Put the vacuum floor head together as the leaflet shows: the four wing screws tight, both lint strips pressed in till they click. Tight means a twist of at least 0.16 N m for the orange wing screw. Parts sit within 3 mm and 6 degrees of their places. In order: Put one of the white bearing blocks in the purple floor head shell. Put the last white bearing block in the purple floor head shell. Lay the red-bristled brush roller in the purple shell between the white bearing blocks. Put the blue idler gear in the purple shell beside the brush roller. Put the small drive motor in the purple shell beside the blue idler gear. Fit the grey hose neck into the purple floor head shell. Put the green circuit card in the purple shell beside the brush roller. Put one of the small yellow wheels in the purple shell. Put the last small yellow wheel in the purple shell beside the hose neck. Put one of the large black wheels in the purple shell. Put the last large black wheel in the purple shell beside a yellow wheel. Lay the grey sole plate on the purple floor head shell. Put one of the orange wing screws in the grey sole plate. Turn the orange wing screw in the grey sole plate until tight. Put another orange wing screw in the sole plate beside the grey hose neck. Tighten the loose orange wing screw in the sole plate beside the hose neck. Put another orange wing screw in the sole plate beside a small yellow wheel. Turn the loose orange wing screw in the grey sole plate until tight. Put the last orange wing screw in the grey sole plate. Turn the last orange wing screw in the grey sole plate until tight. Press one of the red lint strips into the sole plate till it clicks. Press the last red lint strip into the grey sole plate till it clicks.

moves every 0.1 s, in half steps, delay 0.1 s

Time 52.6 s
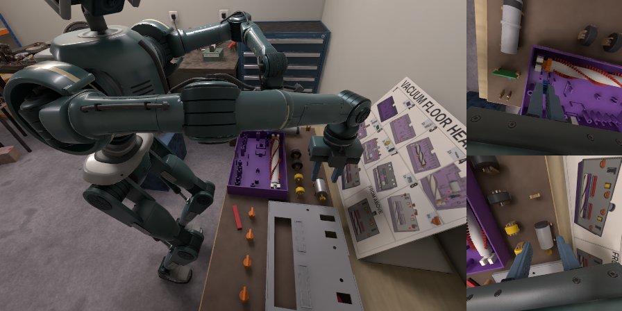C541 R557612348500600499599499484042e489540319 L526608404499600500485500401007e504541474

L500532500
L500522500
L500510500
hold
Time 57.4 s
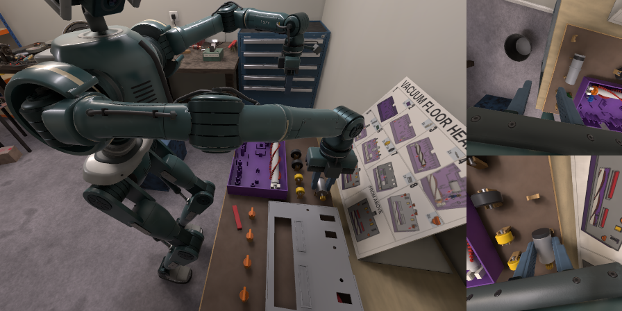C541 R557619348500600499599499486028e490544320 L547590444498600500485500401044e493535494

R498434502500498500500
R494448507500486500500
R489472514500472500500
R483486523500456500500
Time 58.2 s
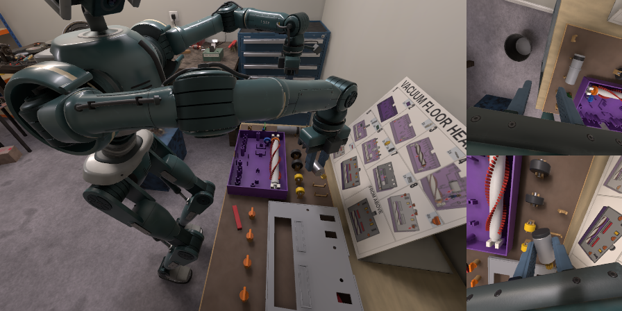C541 R550607357501600499590500543028e488534318 L547589444499600500485500401044e493535494

R466494542500420500500
R466494542500420500500
R464494541500420500500
R465496539502420502500
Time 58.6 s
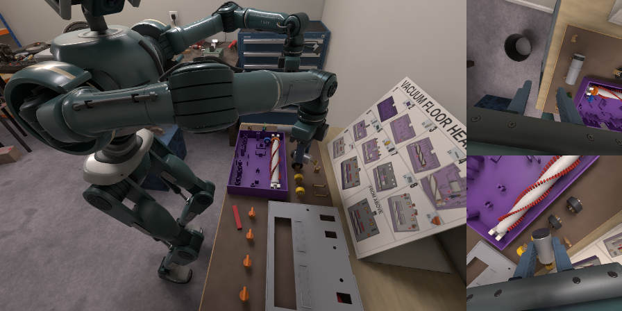C541 R542606365501600499551500586028e487533317 L547590444498600500485500401044e494535494

R467496540502420500500
R467500540500420500500
R464500541500420500500
R464500541500420500500
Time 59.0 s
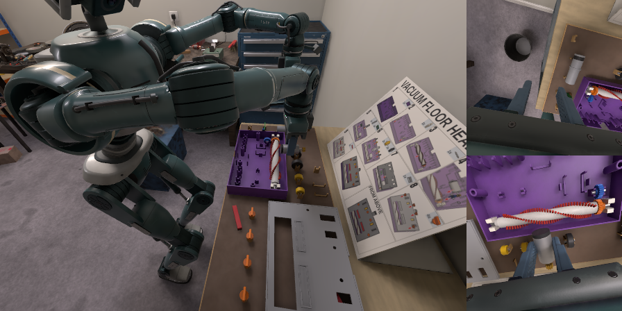C541 R536606373501600499501501600028e487533317 L547589444498600500485500401044e494535494

R466500542500420500500
R467502540500420500500
R466504542502420500500
R464504541502420500500e505504515
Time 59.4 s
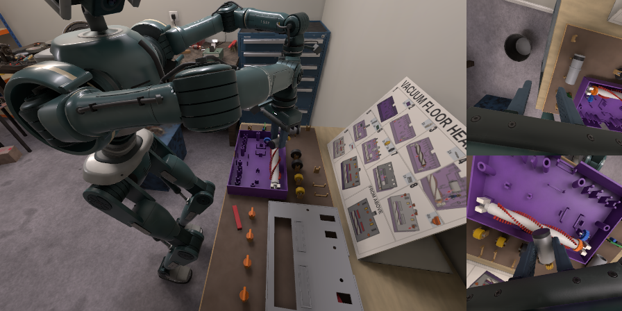C541 R529606382500600500445501584028e488534320 L547590444498600500485500401044e494535494

R467504540500422500500e504500519
R470504536500426498500
R472506533500436500500
R478508526500448500500
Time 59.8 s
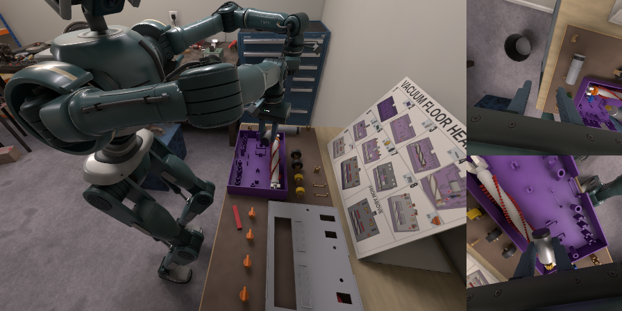C541 R521607391501600500407500537028e489535324 L547590444498600500485500401044e493535494

R481510521500458500500
R487510514502474500500
R494514509500486500500
R499526504500494500500
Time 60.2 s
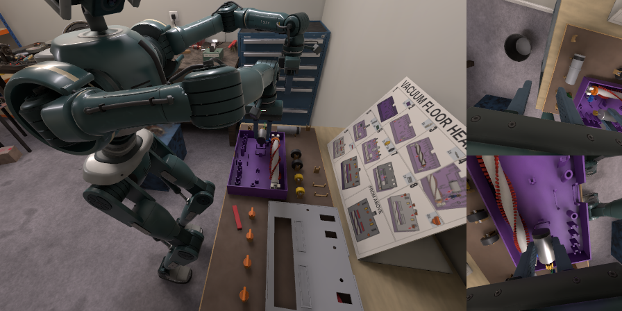C541 R518610394500600500401500516028e490537326 L547589444498600500485500401044e493535494

R500536500
R500534498
R500524500
R500512500
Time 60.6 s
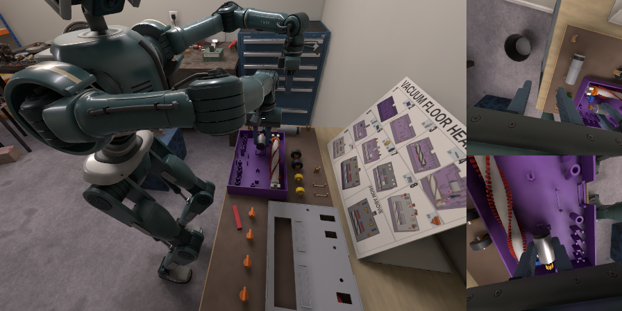C541 R518617394500600500401500515028e491541327 L547589444498600500485500401044e493535494

hold
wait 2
R500500500
R500502498
R500506498500498500500
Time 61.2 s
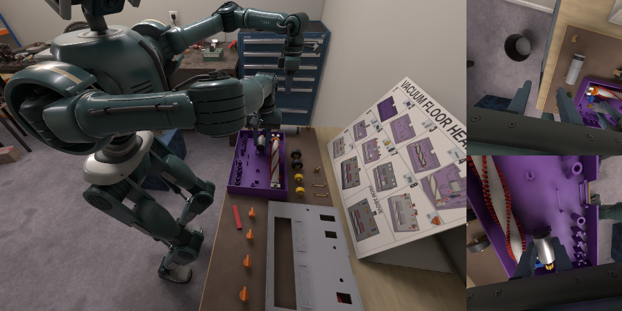C541 R518617394500600500401500515028e491541326 L547590444498600500485500401044e493535494

R500506498
R500506500
R500506500
R500508500
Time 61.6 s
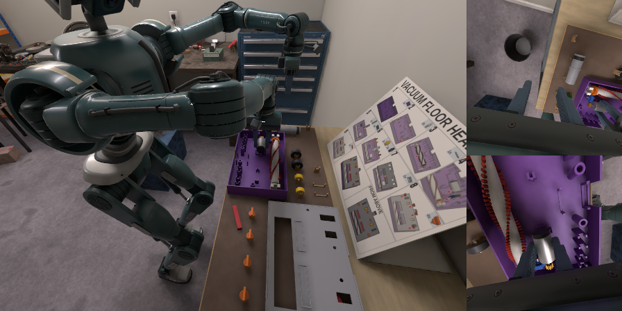C541 R518619394500600500401500515028e491542326 L547590444498600500485500401044e493535494

R502508500
R500508500
R500506500
R500504500
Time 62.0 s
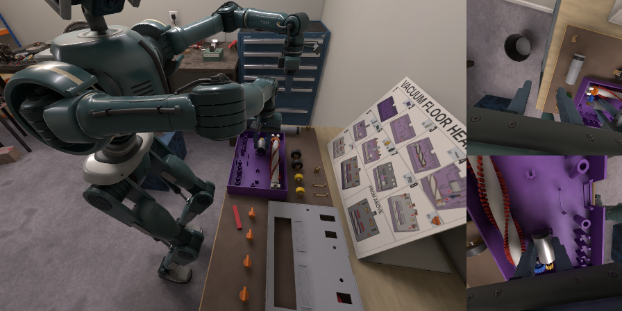C541 R518621394500600500401500515028e491543327 L547590444498600500485500401044e493535494

hold
hold
R500500500500500500515
R500500500500500500506
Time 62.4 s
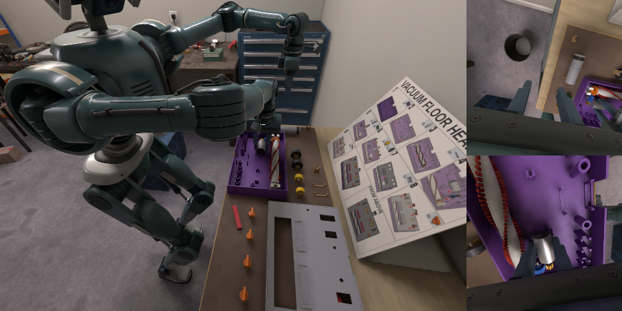C541 R519621394500600500401500515031e491543327 L547589444498600500485500401044e493535494

hold
hold
R500498500
R500490500
R500478500
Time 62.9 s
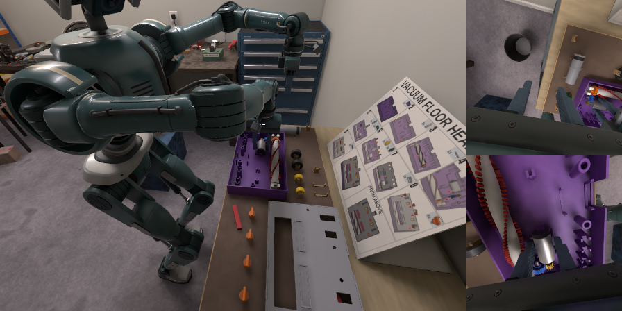C541 R519621394500600500401500515034e491543327 L547590444498600500485500401044e493535494

R498464500
R499456496500498500500 L500502498
R503462478500490500500 L503510488
R507472457500478500493 L507522477
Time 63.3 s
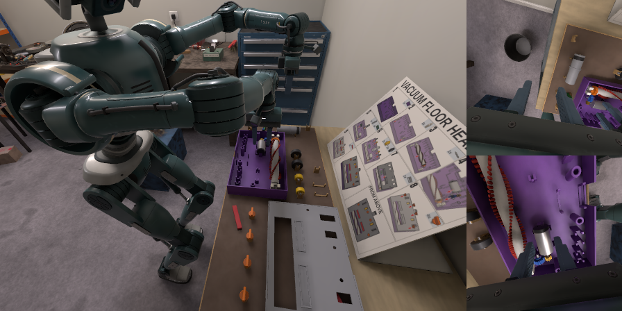C541 R518614393500600500401500514034e490540326 L547590444499600500485500401044e494535494

R511478429500462500500 L512536462
R516480405500450500500e476486423 L515548448
R518484387500440500500 L517556438
R518486377498434500500 L518560434
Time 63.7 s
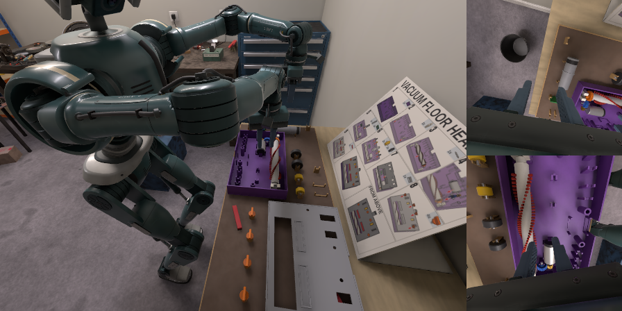C541 R521608376501600500401501483027e485537309 L550598435498600500485500401044e499539486

R520488371498432500500 L517556440
R520488369498432500500 L515548448
R520492369498430500500 L510536461
R519494373498430502500e454506439 L507522475
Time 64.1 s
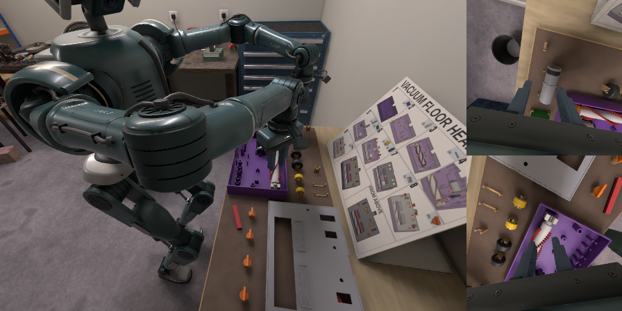C541 R525606349501600500421501438027e475538291 L554609423498600500485500401044e504544475

R519498373500432502500e456506448 L504512489
R519500375500434500500e459508454
R517504385498438500500e465508464
R514506405498448500500
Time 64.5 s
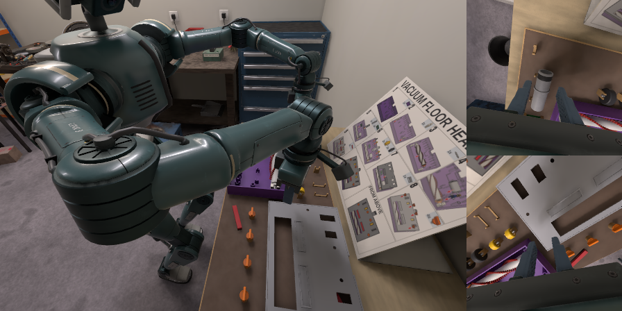C541 R529605322500600500460500408027e466540281 L554612420498600500485500401044e505545474

R510510433498462500500
R508514453498474500500
R505510477500486500500
R502504492500496500500
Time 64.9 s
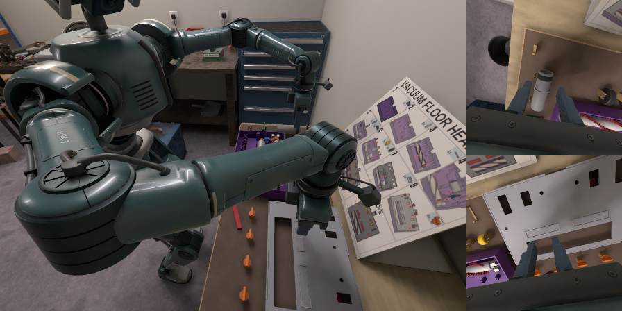C541 R531607310500600499483499401027e464541279 L554612420498600500485500401044e505545474

hold
hold
L498508502
L498518502
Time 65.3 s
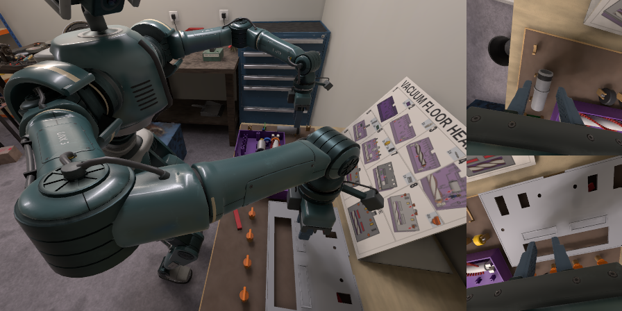C541 R532608309500600499485499401027e463542278 L554612420499600500485500401044e505545474

L500526502
L500528500
L500528500
L500526500
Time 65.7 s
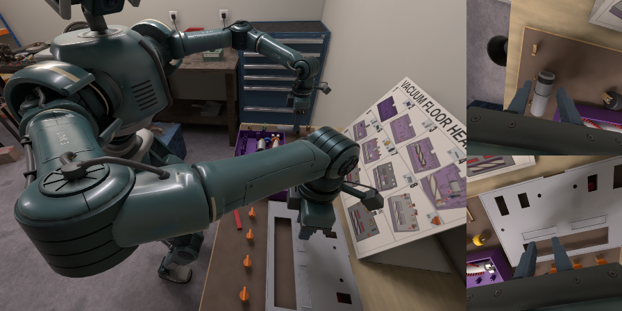C541 R532608309500600499485499401027e464542278 L554617421498600500485500401044e505548474

L500520500
L500512500498500500478
L500506500
hold
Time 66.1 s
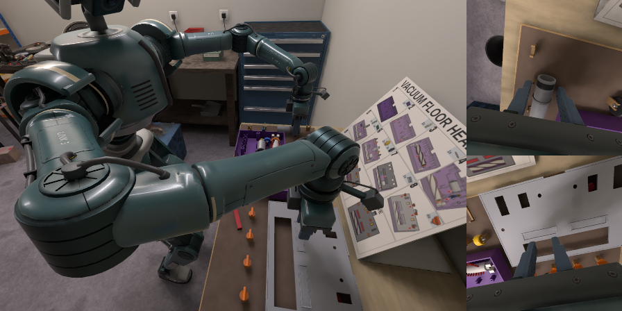C541 R532608309500600499485499401027e464542278 L554620421499600500485500401043e505549474

hold
hold
hold
L500500500500500500491
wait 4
L500484500
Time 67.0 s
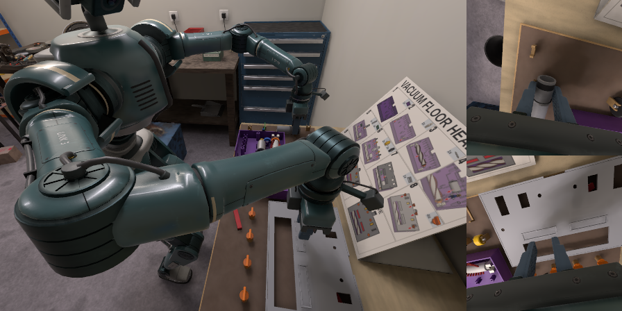C541 R532608309500600499485499401027e464542278 L554621421499600499485499401028e505550474

L500464500
L500442500
L498432500500496500500
L491448494502486500500
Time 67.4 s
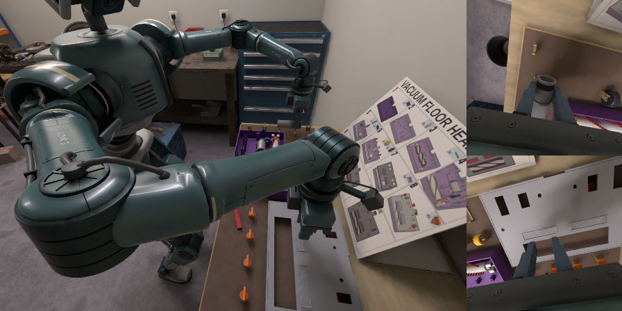C541 R532608309500600499485499401027e464542278 L554612421499600499485499401028e505546475

L482474490502472500500e498476500
L469488481500456500500
L460490477500442500500
L451492471500432500500
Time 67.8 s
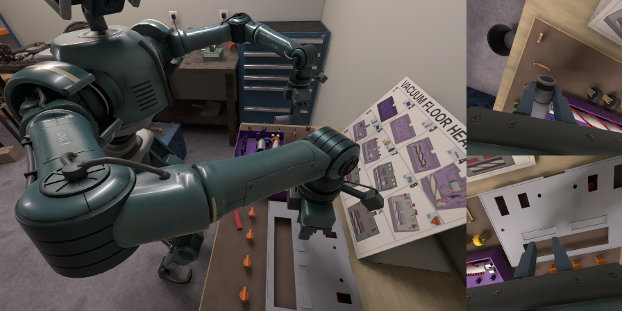C541 R532608309500600499485499401027e464542278 L548606417499600500516500401028e504541476

L446492468500422500500
L444494467498418500500
L446494468498420502500
L446494468500418502500e500482492
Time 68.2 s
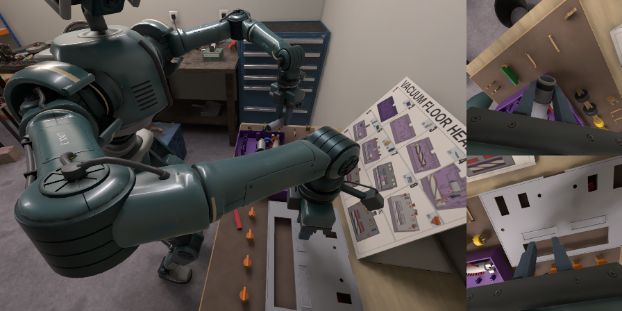C541 R532608309500600499485499401027e464542278 L537604410500600500566500425028e503538476

L444496465500418500500e501480488
L442498465500418500500e501480486
L444498467500420500500
L446500468500420500500
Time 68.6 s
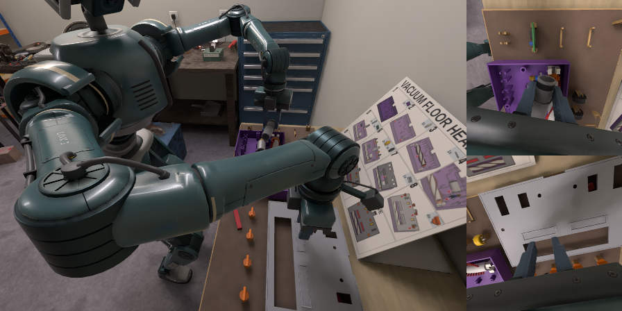C541 R532608309500600499485499401027e464542278 L525604403500600501597500476028e504534473

L446500468498418500500
L446500468498418500500
L446502468500418502500e502480472
L446504468500420502500
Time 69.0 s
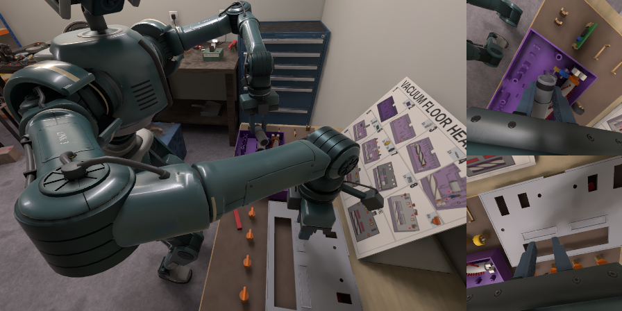C541 R532608309500600499485499401027e464542278 L513604396500600500594500534028e504531468

L444502467500418500500
L444504467500420500500
L446506468500420500500
L449508471498424500500
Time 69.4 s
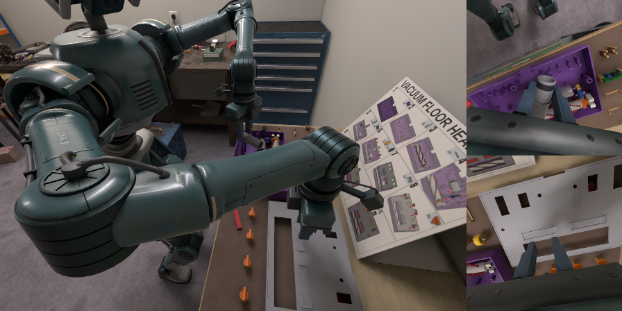C541 R532608309500600499485499401027e464542278 L501605389500600501559499581028e505528460

L456506474498434500500
L464508478500446500500
L473510484500458500500e498490473
L482512490500474500500
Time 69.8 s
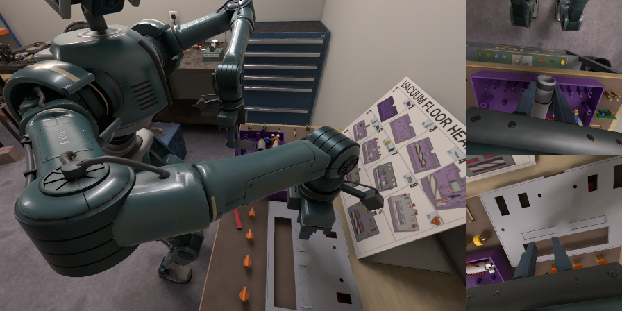C541 R532608309500600499485499401027e464542278 L494607384500600501522499598028e504526453

L489512494500486500500
L497522497500494500500
L500530500
L500526500
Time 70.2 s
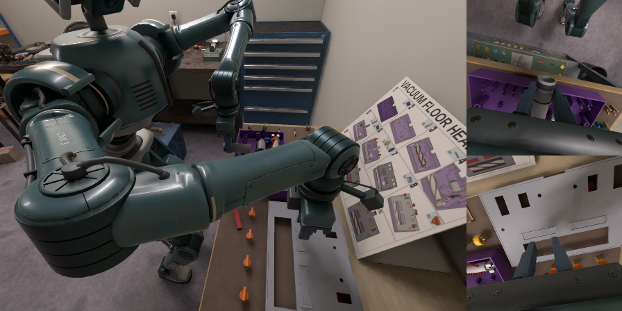C541 R532608309500600499485499401027e464542278 L492611383500600501516499599028e505527451

L500518500
L500508500
hold
L500500500
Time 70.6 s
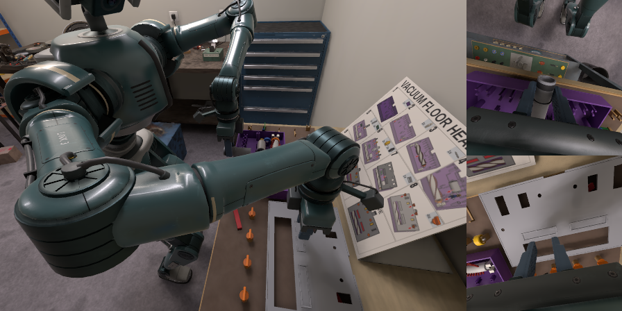C541 R532608309500600499485499401027e464542278 L492614383500600501516499599028e505529450

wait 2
L500502498
L498504498500498500500
L498506498
L500506500
L500508500
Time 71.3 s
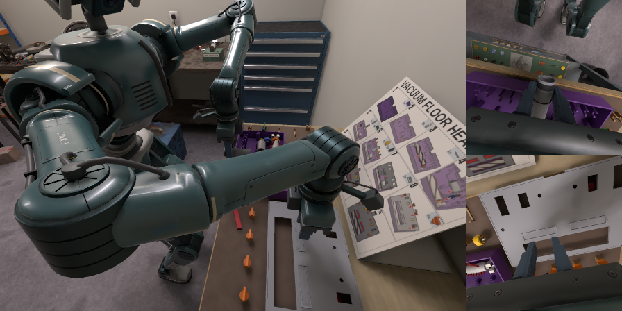C541 R532608309500600499485499401027e464542278 L492615383501600501515499599028e505529449

L500510500
L500512500
L500512500
L500512500
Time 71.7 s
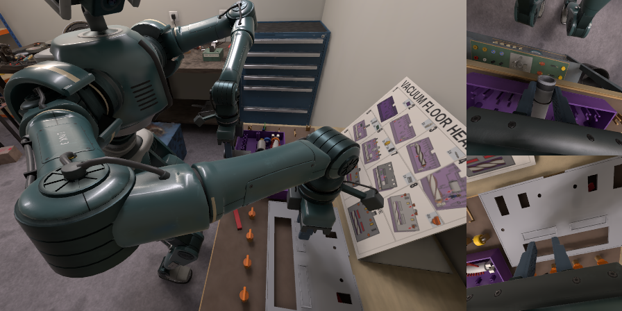C541 R532608309500600499485499401027e464542278 L492617383500600501515499599028e506531449

L500512500
L500510500
L500510500
hold
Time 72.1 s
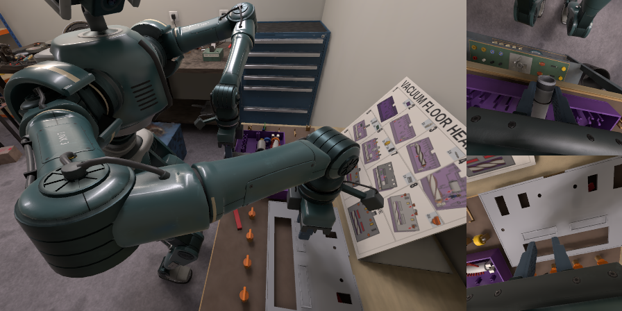C541 R532608309500600499485499401027e464542278 L492619383501600501515499599028e506532448

hold
hold
L500500500500500500515
L500500500500500500507
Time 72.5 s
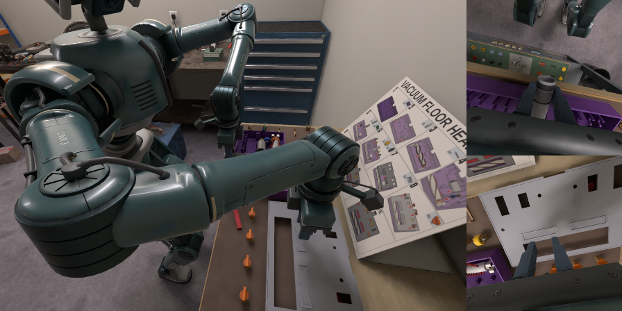C541 R532608309500600499485499401027e464542278 L492620383500600501515499599033e506532448

hold
hold
L500496500
L500486500
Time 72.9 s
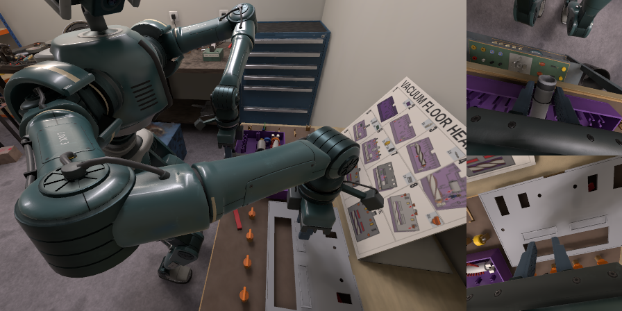C541 R532608309500600499485499401027e464542278 L492619383500600501515499599035e506532448

L500470500
L500458500
L505458505500494500500
L513468515500484500500
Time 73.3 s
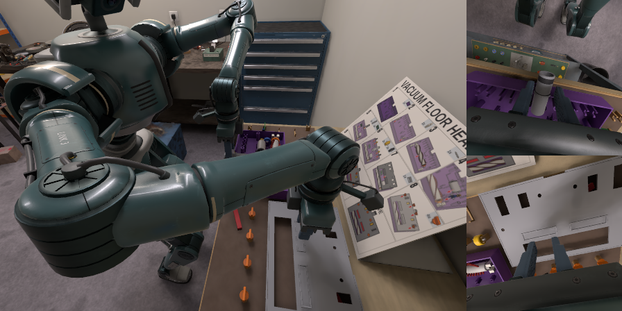C541 R532608309500600499485499401027e464542278 L493612383500600501513499599035e505528451

L522478529500470500482
L534484542500456500500
L542488552500444500500e490484555
L549490560500436500500e487486561
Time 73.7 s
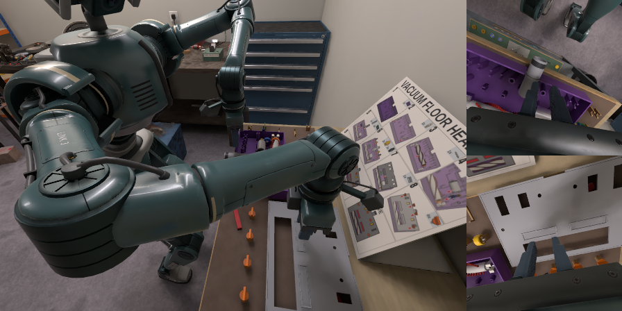C541 R532608309500600499485499401027e464542278 L499608392500600501483499599017e504525460

L550494562500432502500e486492565
L552496564500432500500e485496562
L552498564500432500500e483498558
L552500564500432500500e482498553
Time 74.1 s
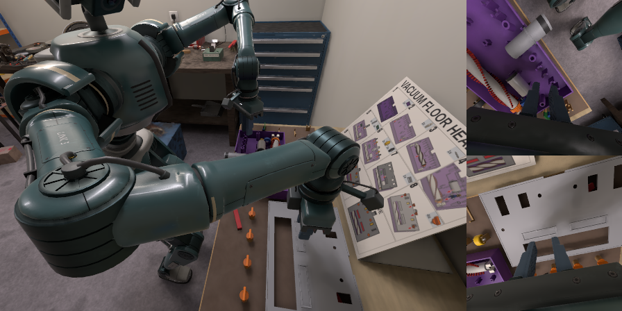C541 R532608309500600499485499401027e464542278 L510607405500600500438500578017e500524474

L552502562500432500500
L552506562500432500500
L549508560500436500500
L542510552500444500500
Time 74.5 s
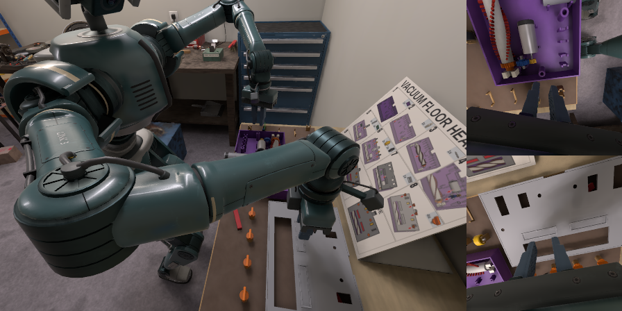C541 R532608309500600499485499401027e464542278 L520608418499600500408499539017e497525484

L532512542502456500500
L524516530502470500500
L515516517500482500500
hold
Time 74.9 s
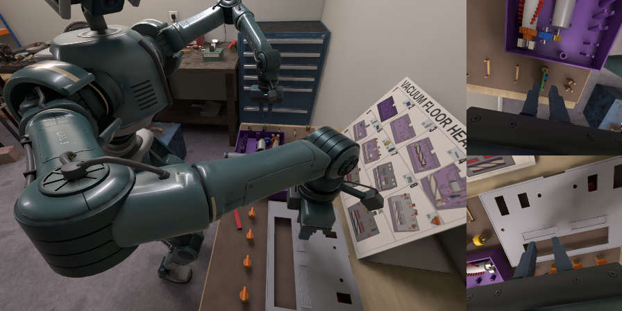C541 R532608309500600499485499401027e464542278 L526611425499600500401499516017e496526486

hold
hold
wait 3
L500498498
hold
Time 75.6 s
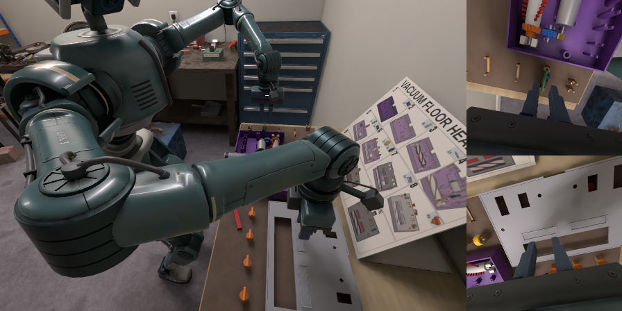C541 R532608309500600499485499401027e464542278 L526611425499600500401499515017e496527487

hold
hold
L500514500
L500526498
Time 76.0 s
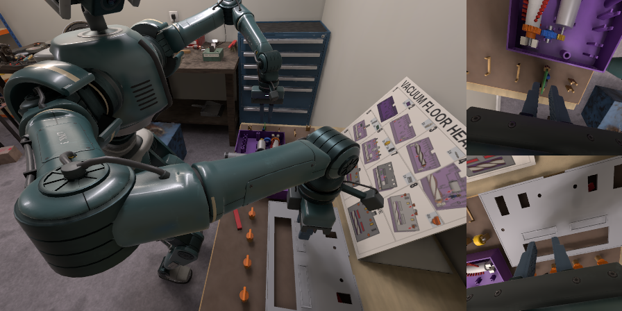C541 R532608309500600499485499401027e464542278 L526612425499600500401499515017e496527487

L498530498
L500526500
L500518502
L500512500500500500482
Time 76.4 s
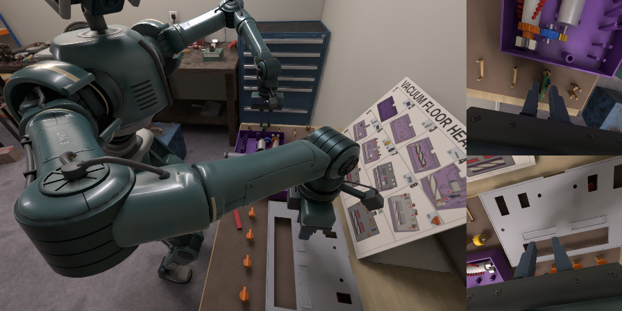C541 R532608309500600499485499401027e464542278 L526617425499600500401499515017e497530486

hold
hold
hold
hold
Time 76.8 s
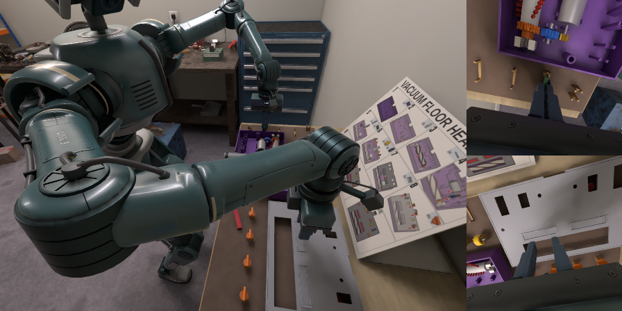C541 R532608309500600499485499401027e464542278 L526618425499600500401499515002e498530485

hold
L500484500
L500464500e491478504
L500442500e487470505
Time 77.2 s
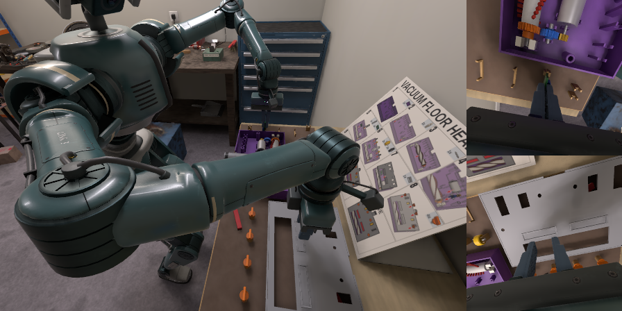C541 R532608309500600499485499401027e464542278 L526615425499600500401499515002e497528486

L500432500500502500500e484466507
L498448491500514500500e492478500
L496472481500528500500
L494488470502544500500
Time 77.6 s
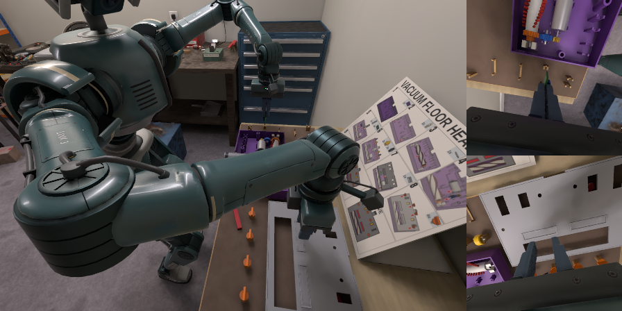C541 R532608309500600499485499401027e464542278 L525604424499600500402499522002e495524487

L492490459500558500500
L490492451500570500500
L489494446500576500500
L489494445500578500500
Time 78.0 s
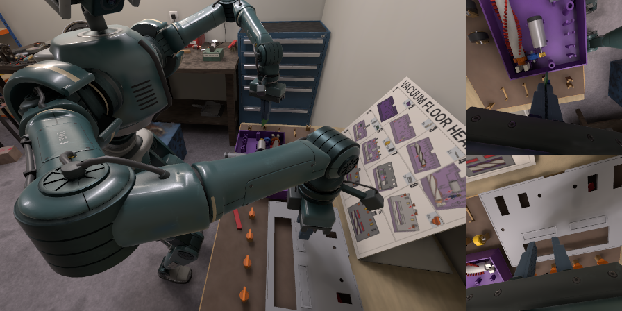C541 R532608309500600499485499401027e464542278 L524602415499600500421499562002e497524481

L487494444500580500500
L487494444498582500500e515504458
L487496444498580500500e514504456
L487498444500582500500e514506456
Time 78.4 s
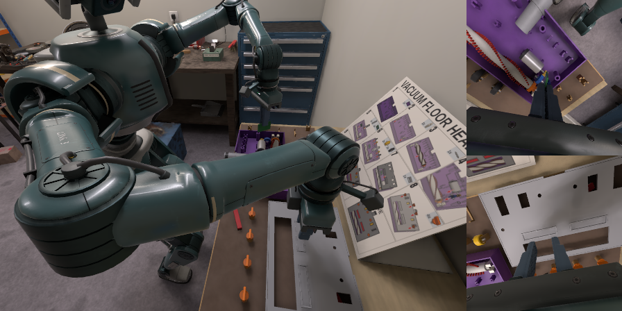C541 R532608309500600499485499401027e464542278 L521601403499600500469500595002e501525473

L489498446500580500500
L489498445500582500500
L489500446500580500500
L487502444498580500500
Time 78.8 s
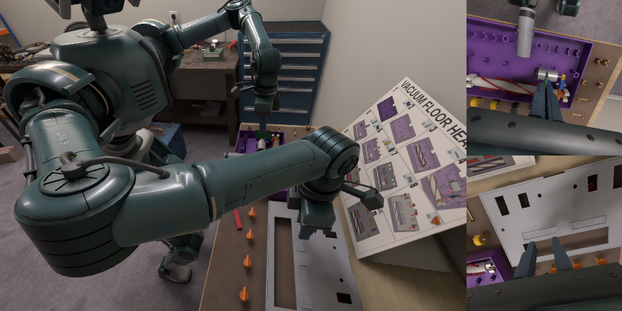C541 R532608309500600499485499401027e464542278 L519601390499600501534500594002e505528460

L487502444498580500500
L489502445500582500500
L489504445500582500500
L489506445500582500500
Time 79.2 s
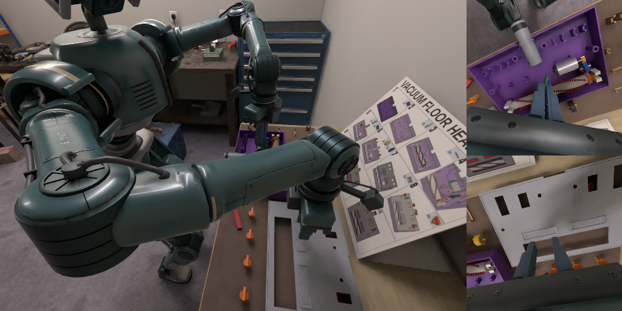C541 R532608309500600499485499401027e464542278 L517601380499600501576500564002e506531453

L487506446500580500500
L488506450500574500500
L489508455498566500500
L493508464498552500500
